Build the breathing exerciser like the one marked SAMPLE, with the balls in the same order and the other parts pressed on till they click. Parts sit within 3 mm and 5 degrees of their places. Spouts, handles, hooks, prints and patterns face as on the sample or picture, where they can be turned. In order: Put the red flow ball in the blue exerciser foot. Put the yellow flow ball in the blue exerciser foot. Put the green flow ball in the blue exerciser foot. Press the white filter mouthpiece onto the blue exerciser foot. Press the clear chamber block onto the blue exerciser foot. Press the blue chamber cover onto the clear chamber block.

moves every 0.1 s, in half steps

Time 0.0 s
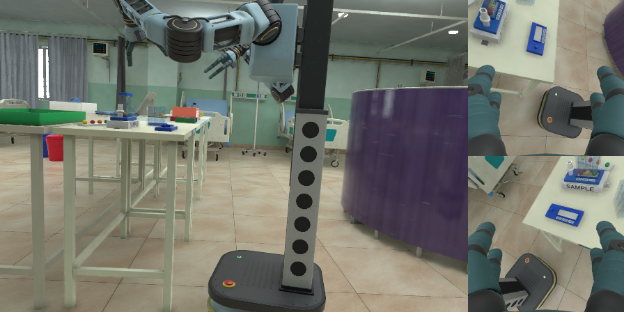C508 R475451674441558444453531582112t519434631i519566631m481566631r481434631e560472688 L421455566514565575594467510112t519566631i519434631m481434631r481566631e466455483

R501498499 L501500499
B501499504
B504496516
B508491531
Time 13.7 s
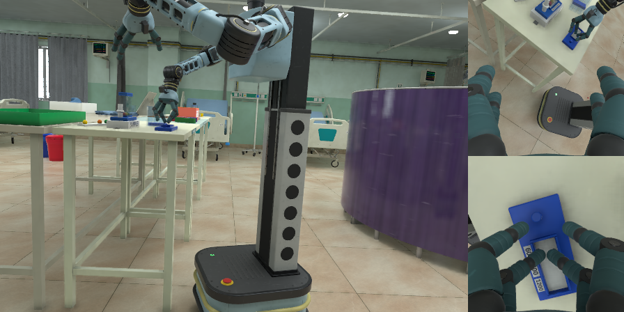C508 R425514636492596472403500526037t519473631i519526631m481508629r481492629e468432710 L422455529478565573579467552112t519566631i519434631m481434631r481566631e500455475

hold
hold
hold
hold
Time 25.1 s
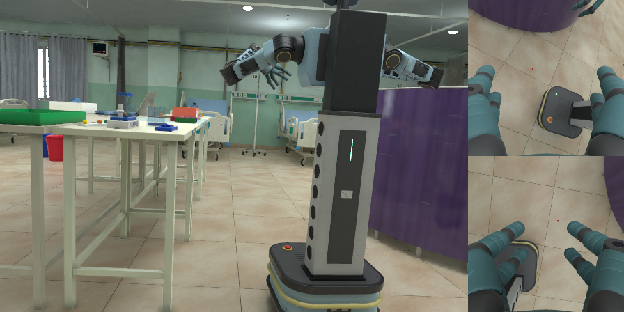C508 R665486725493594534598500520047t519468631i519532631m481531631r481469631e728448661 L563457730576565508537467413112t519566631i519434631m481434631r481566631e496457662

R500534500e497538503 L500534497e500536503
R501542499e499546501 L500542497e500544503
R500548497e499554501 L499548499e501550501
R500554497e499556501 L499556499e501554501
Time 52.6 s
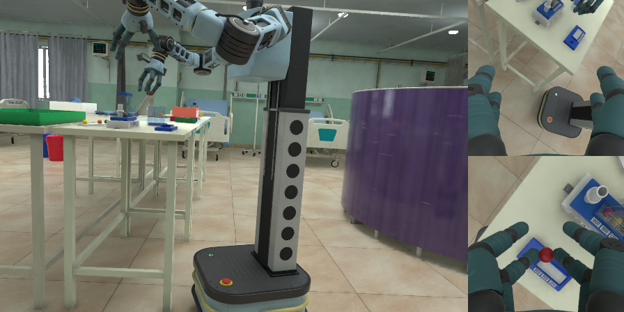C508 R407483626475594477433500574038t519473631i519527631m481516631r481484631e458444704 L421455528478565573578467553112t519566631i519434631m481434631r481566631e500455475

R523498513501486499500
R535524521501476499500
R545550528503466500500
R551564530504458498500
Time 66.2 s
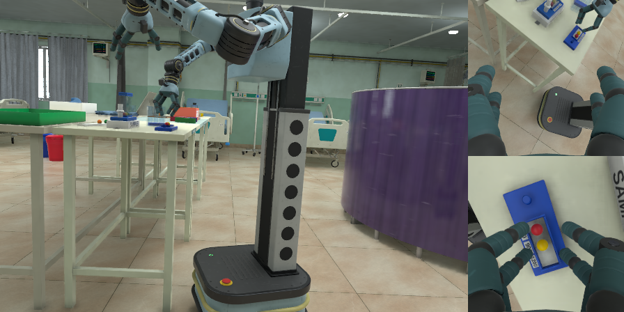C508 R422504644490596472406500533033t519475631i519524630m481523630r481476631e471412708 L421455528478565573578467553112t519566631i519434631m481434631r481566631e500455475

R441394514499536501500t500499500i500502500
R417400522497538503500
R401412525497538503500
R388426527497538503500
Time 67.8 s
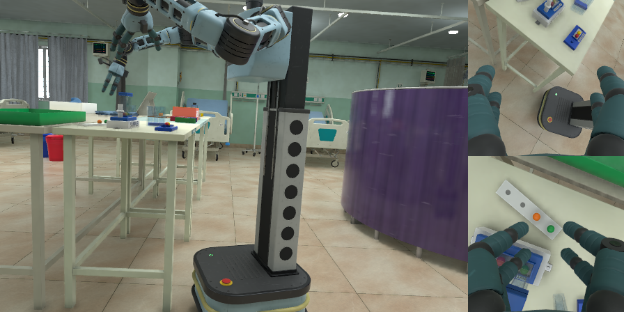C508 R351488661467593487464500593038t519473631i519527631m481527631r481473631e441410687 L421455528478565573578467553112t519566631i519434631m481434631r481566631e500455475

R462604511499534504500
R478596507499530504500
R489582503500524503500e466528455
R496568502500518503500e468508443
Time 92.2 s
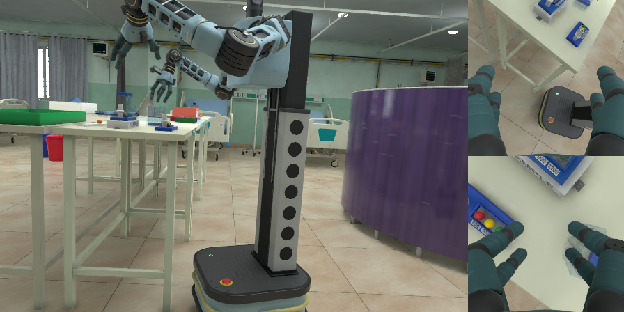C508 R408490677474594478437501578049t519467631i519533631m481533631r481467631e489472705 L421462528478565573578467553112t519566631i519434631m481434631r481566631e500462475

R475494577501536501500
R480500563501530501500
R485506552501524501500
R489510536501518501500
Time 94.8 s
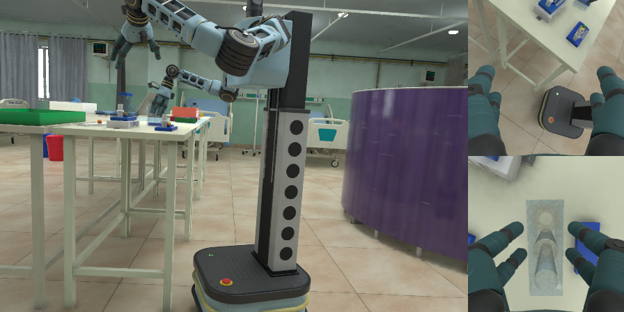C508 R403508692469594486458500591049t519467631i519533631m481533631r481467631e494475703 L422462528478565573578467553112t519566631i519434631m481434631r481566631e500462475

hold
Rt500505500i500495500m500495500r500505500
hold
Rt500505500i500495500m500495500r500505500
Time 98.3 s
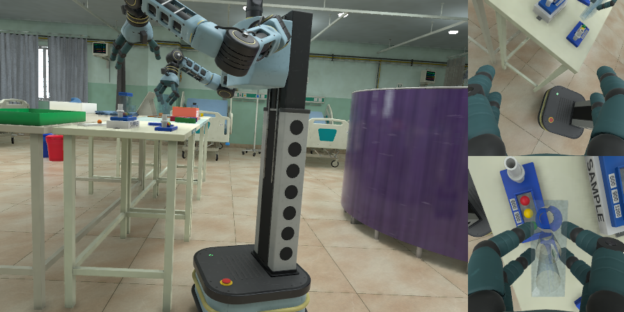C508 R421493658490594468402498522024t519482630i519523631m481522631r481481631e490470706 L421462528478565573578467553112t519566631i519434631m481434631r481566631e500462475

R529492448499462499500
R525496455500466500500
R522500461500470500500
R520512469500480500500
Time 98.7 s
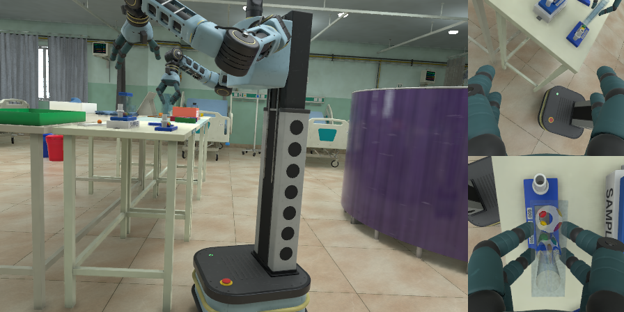C508 R425493650497594467400498502024t519482630i519523631m481522631r481481631e487468707 L421462528478565573578467553112t519566631i519434631m481434631r481566631e500462475

R515522478
R509526487
R505522494
Rt500523489
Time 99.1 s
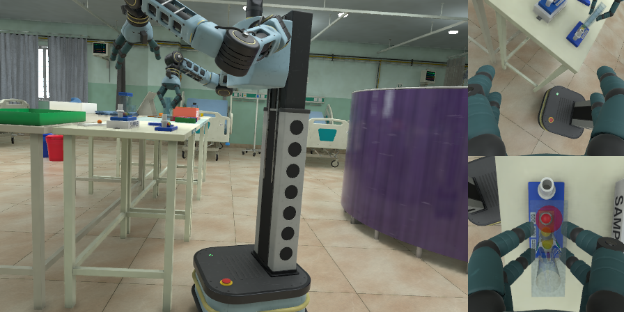C508 R426497648499594466400498499024t519482630i519523631m481522631r481481631e487468707 L422462528478565573578467553112t519566631i519434631m481434631r481566631e500462475

hold
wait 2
R503504500
R501508499
R501512499
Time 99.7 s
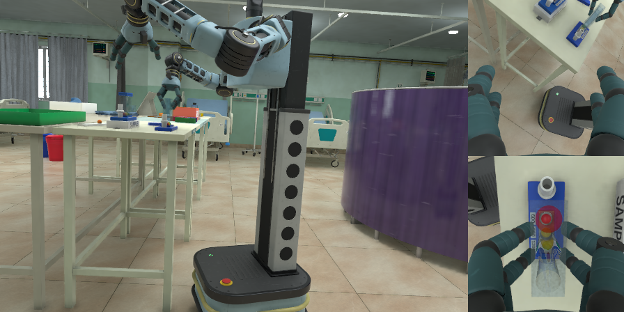C508 R426498648498594466400498499024t519482630i519522631m481522631r481481631e488469707 L422462528478565573578467553112t519566631i519434631m481434631r481566631e500462475

R503514500500498500500
R503516500
R501516501
R501514501
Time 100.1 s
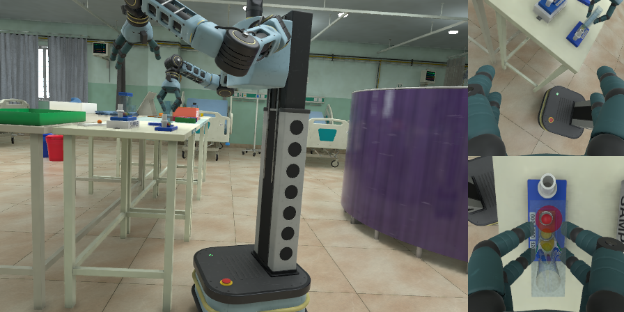C508 R426501648499594466400498498024t519482630i519522631m481522631r481481631e489469707 L422462528478565573578467553112t519566631i519434631m481434631r481566631e500462475

R501514501
R503514500
R503514500
R503516500
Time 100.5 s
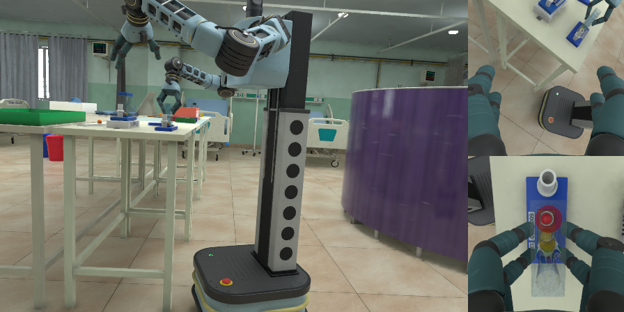C508 R426504648499594466400498498024t519482630i519522631m481522631r481481631e490469707 L421462528478565573578467553112t519566631i519434631m481434631r481566631e500462475

R503516500
R503516500
R501518501
Rt500524488i500462479m500461478r500536479
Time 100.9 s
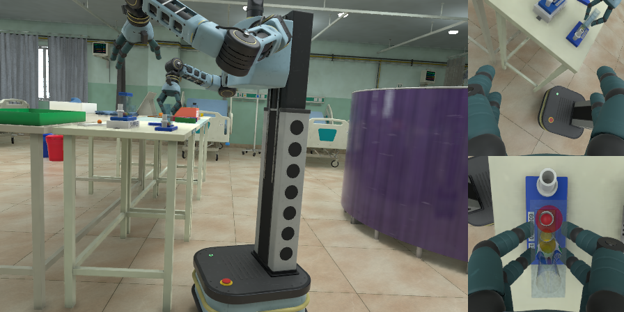C508 R426504648498594466400497498024t519482630i519522631m481522631r481481631e490469706 L422462528478564573578467553112t519566631i519434631m481434631r481566631e500462475

hold
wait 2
R503510500t500513496i500479493m500479492r500520492
R503504500t500500501i500499500m500499500r500499500
R503500500t500498500i500502500m500502500r500498500
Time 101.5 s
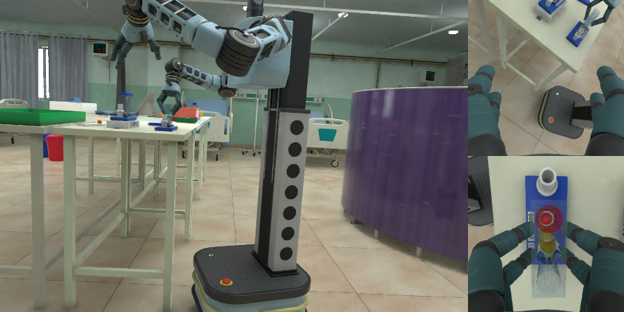C508 R426504648498594466400498499026t519481630i519523631m481523631r481480631e490470707 L422462528478564573578467553112t519566631i519434631m481434631r481566631e500462475

R503498500500500500500t500496500i500504500m500504500r500496500
Rt500489500i500510500m500510500r500489500
R503498500t500484500i500514500m500513499r500484500
Rt500488500i500508500m500509499r500488500
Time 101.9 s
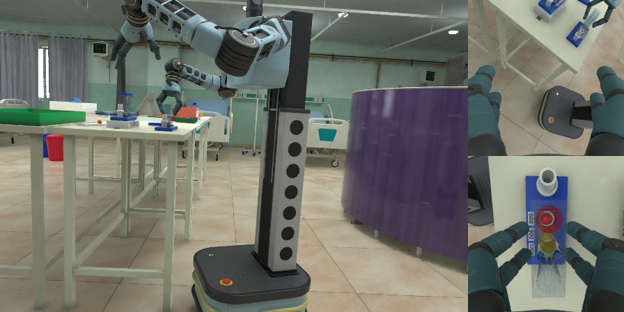C508 R426504648498594466400498499045t519470630i519532631m481531631r481471631e490470706 L421462528478565573578467553112t519566631i519434631m481434631r481566631e500462475

Rt500495501i500503500m500504500r500494500
hold
R500496500
R500484500
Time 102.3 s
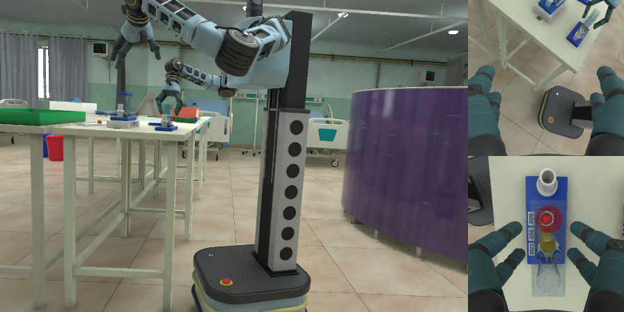C508 R426504648498594466400498498054t519465631i519535631m481535631r481465631e490470706 L422462528478565573578467553112t519566631i519434631m481434631r481566631e500462475

R501468501
R501442501500504500500
R502422507501510499500
R490420529506522497500
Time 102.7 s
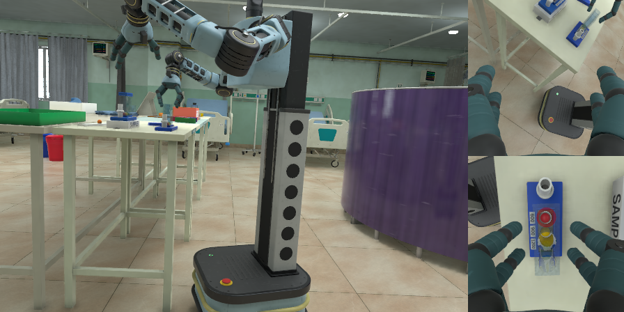C508 R426494649497594467400498502054t519465631i519535631m481535631r481465631e488468707 L422462528478565573578467553112t519566631i519434631m481434631r481566631e500462475

R480434555508534494500e484472512
R471462576510542493500e499472513
R466488591510546493500e507480510
R463510596510546493500
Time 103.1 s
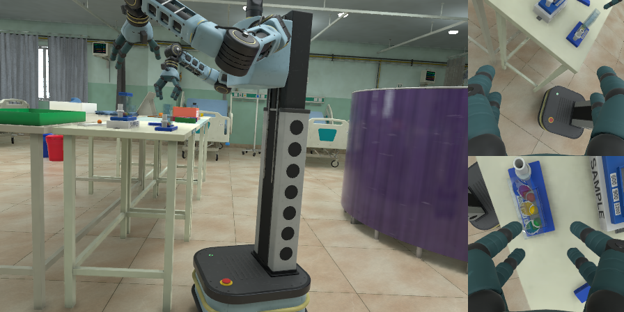C508 R421488662494596472404502526054t519465631i519535631m481535631r481465631e487465709 L422462528478565573578467553112t519566631i519434631m481434631r481566631e500462475

R463524596510546493500
R463532596511546494500
R464538595511546494500
R464542595511548494500
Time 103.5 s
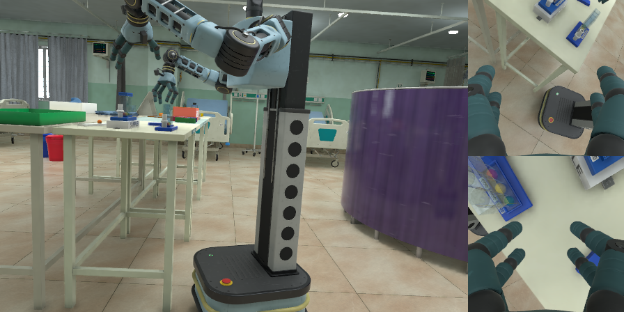C508 R414493678492597479414504551053t519465631i519535631m481535631r481465631e488465709 L421462528478565573578467553112t519566631i519434631m481434631r481566631e500462475

R466544593511548494500
R464546592513548495500
R466546591514546494500
R465546588513544495500
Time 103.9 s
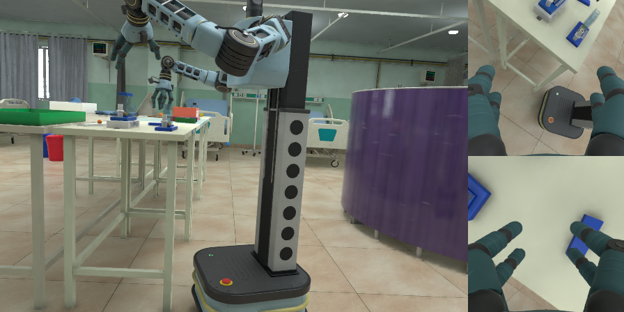C508 R407501694492599487432504573053t519465631i519535631m481535631r481465631e487463709 L422462528478565573578467553112t519566631i519434631m481434631r481566631e500462475

R468544582511542494500
R472542572510538495500
R479540562510534495500
R482538549508528497500
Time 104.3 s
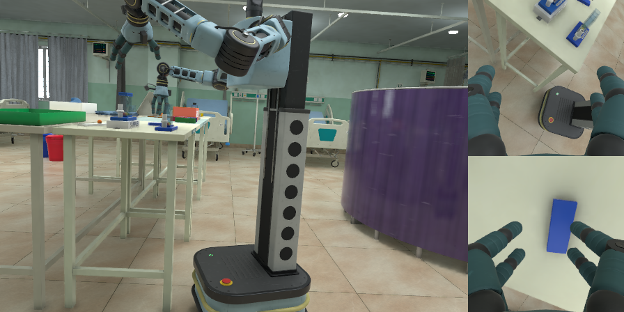C508 R402508707493600494450502587053t519465631i519535631m481535631r481465631e483461710 L421462528478565573578467553112t519566631i519434631m481434631r481566631e500462475

R487532537507522498500
R491526524506516500500
R496518513503510500500
R500512506
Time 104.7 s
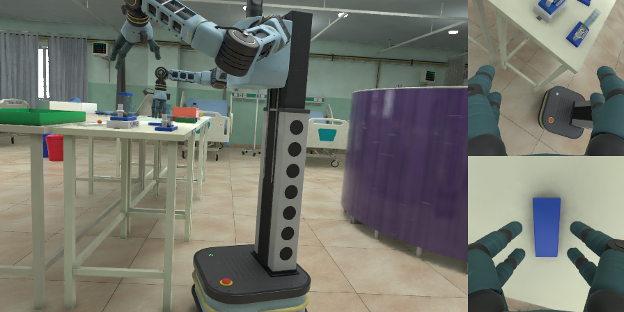C508 R401513711494600497459500591053t519465631i519535631m481535631r481465631e481459710 L421462528478565573578467553112t519566631i519434631m481434631r481566631e500462475

hold
hold
hold
hold
R501508499
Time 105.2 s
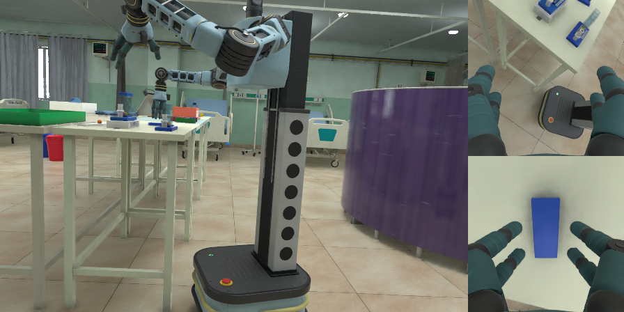C508 R401514711494600497459500591053t519465631i519535631m481535631r481465631e481459710 L421462528478565573578467553112t519566631i519434631m481434631r481566631e500462475

R501518499
R501530499
R503534500
R503532500
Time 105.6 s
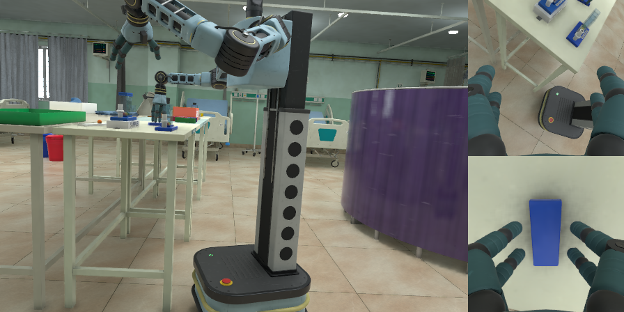C508 R401519711494600497459500591053t519465631i519535631m481535631r481465631e481460710 L421462528478565573578467553112t519566631i519434631m481434631r481566631e500462475

R503524500
R501512499501502501500
hold
hold
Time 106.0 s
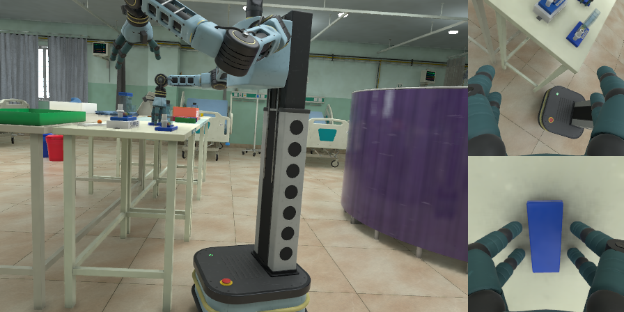C508 R401521711494600498459500591053t519465631i519535631m481535631r481465631e480460710 L421462528478565573578467553112t519566631i519434631m481434631r481566631e500462475

hold
Rt500505500i500495500m500495500r500505500
hold
Rt500505500i500495500m500495500r500505500
Rt500506500i500495500m500495500r500505500
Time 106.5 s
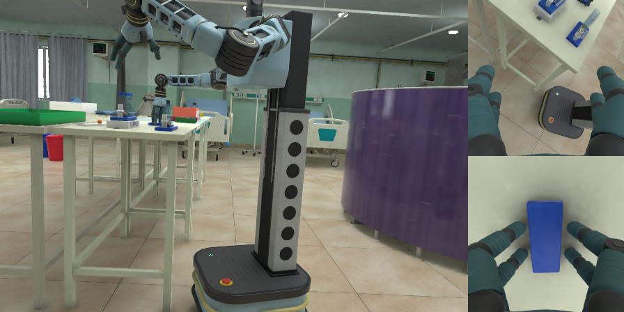C508 R400521711494600498459500591045t519470631i519531631m481531631r481469631e481460710 L421462528478565573578467553112t519566631i519434631m481434631r481566631e500462475

Rt500506500i500495500m500495500r500505500
Rt500506500i500495500m500495500r500505500
Rt500506500i500495500m500495500r500505500
Rt500501500i500500501m500494500r500505500
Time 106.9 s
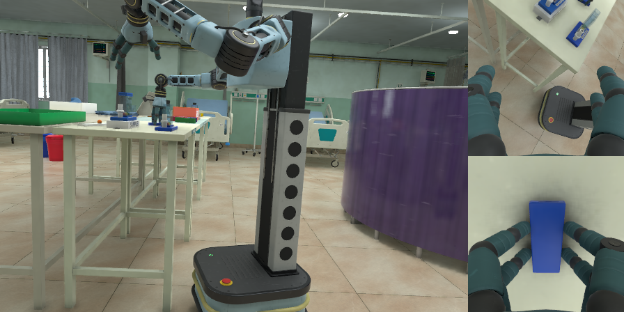C508 R400521711494600498459500591035t519476632i519527631m481526631r481474631e481460710 L421462528478565573578467553112t519566631i519434631m481434631r481566631e500462475

Ri500501500m500499500r500501500
Rt500511496i500484495m500484495r500514496
Rt500522492i500469488m500470488r500528489
Rt500528487i500460480m500460479r500538480
hold
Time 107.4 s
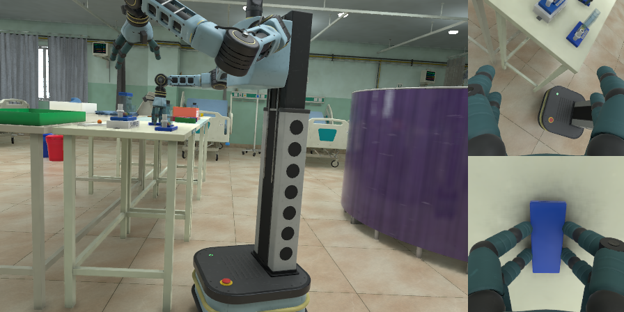C508 R400522711494600498459500591031t519478630i519526631m481524631r481477630e481460710 L421462528478565573578467553112t519566631i519434631m481434631r481566631e500462475

hold
R503486497500498500500r500536481
R504472493500494500500
R510452480500484500500
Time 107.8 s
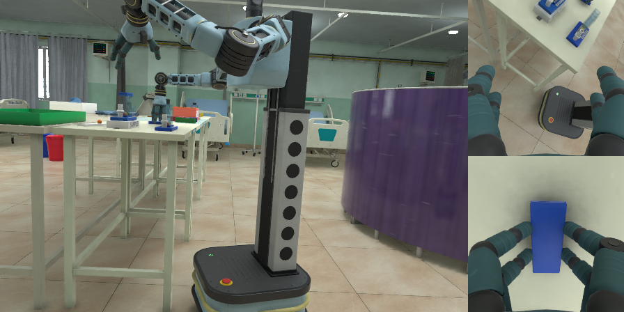C508 R401519711494600497458500591031t519479630i519526631m481524631r481477630e481460710 L421462528478565573578467553112t519566631i519434631m481434631r481566631e500462475

R518440465500472500500
R525432447500462500500
R530430432500456500500
R535434421500454500500
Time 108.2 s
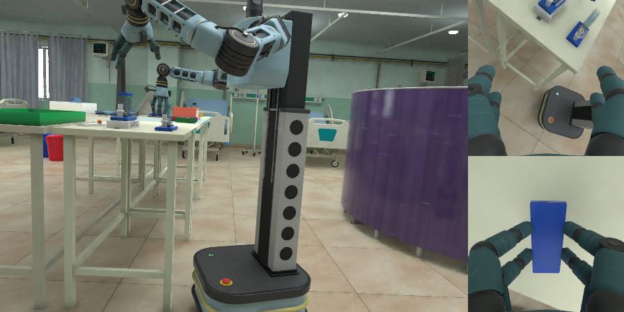C508 R404508701494600496439499579031t519479630i519526631m481524631r481477630e484460710 L421462528478565573578467553112t519566631i519434631m481434631r481566631e500462475

R537438415500454500500
R537442412499452499500
R539444411500452497500
R537446409500452497500
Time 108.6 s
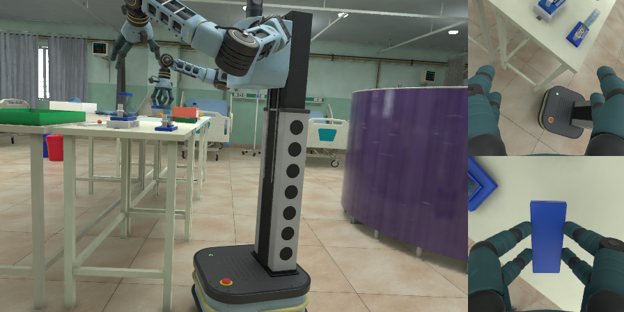C508 R410498686495600495419499559031t519479630i519526631m481524631r481477630e485461710 L421462528478565573578467553112t519566631i519434631m481434631r481566631e500462475

R539448408499452499500t499525489
R540450406499452499500
R540454406499452499500
R540456406499454499500
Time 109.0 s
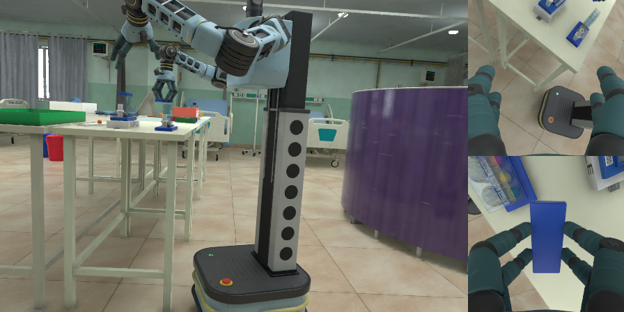C508 R417490670497600494406499534031t518479630i519526631m481524631r481477630e482458710 L422462528478565573578467553112t519566631i519434631m481434631r481566631e500462475

R540460406499454499500
R540466409499456499500
R539474416499458499500
R532488426499464499500
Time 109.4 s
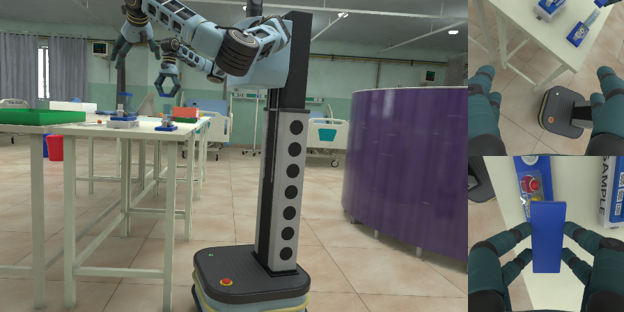C508 R423484655498600494400499509031t518479630i519526631m481524631r481477630e476452711 L421462528478565573578467553112t519566631i519434631m481434631r481566631e500462475

R528500437499470499500
R519518455499480499500
R514530472497488500500
R508532488
